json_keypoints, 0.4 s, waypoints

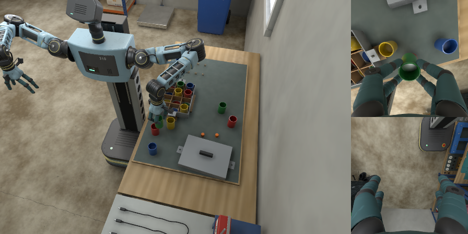R 297 -370 232, 0 0 -100, 0 100 0, 112, tips 19 -66 131, 19 66 131, -19 66 131, -19 -66 131. L 302 360 148, 0 1 -100, 93 -37 0, 25, tips 19 20 130, 19 -21 130, -19 -21 130, -19 21 131. Base. Camera 1015 576 1135, -60 -11 -80, -18 98 1
{"right": {"points": [296.8, -370.0, 351.8, 296.6, -435.8, 231.7, 296.5, -304.1, 231.8], "thumb": [18.6, -65.8, 131.2], "index": [18.6, 65.7, 131.2], "middle": [-18.6, 65.7, 131.2], "ring": [-18.6, -65.7, 131.2]}, "left": {"points": [301.8, 359.1, 268.0, 322.9, 352.2, 148.0, 281.5, 368.6, 148.0], "thumb": [18.5, 20.2, 129.9], "index": [18.6, -20.5, 130.4], "middle": [-18.6, -21.1, 130.4], "ring": [-18.6, 20.9, 130.6]}, "base": [0.0, 0.0, 0.000]}

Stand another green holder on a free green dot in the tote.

{"right": {"points": [296.6, -369.9, 351.9, 296.3, -435.7, 231.9, 296.2, -304.0, 231.9]}, "left": {"points": [303.0, 351.3, 268.9, 317.3, 345.9, 149.0, 289.8, 357.1, 148.9], "thumb": [18.2, 12.4, 127.4], "index": [18.6, -4.2, 124.6], "middle": [-18.6, -5.5, 125.1], "ring": [-18.6, 4.0, 124.7]}}
